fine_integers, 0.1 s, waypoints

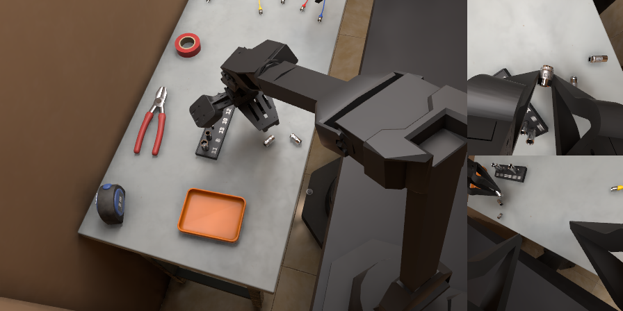R 313 -92 144, 27 51 -81, 56 -77 -30, 66. L 363 167 57, -7 -25 -97, -69 71 -13, 17. Camera 235 586 735, 19 -40 -89, -95 -29 -8
31276,-9166,14372,-25376,-6982,-5795,6600,36306,16732,5705,10882,-27629,3078,1742

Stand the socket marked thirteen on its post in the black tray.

31295,-9145,14417,-25365,-6947,-5792,6600,37409,17014,6205,10270,-30328,2324,1345
